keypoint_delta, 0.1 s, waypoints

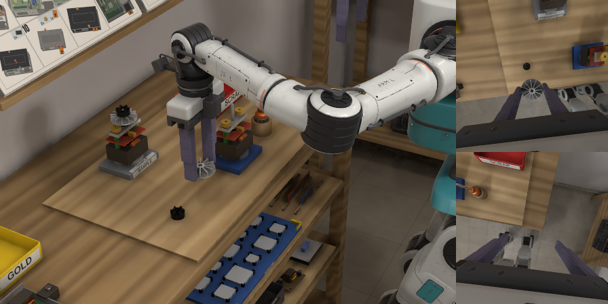R 283 750 1736, 0 100 0, 46 0 89, 128. L -75 814 1228, 1 100 0, 50 -1 87, 57. Base. Camera 955, -1 54 84, 100 3 0

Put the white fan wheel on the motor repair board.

R500500500 L494582477493500491505500512 B500500500
